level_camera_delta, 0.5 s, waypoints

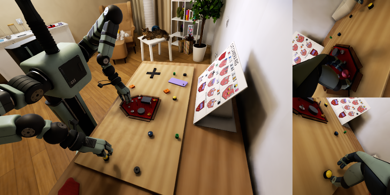R -239 523 268, -1 100 0, 100 1 1, 33, tips 13 17 104, 20 62 105, 5 62 105, -8 34 56. L -192 551 605, 0 100 -5, -78 3 63, 31, tips 12 -18 104, 20 -61 105, 5 -61 105, -9 -35 52. Base. Camera 590, -8 66 75, 99 11 0

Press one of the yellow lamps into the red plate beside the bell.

R500500500500500500501t500500500i500499500m500500500r499500500 L504478500500500500502t500501501i500499500m500499501r500500502 B500500500
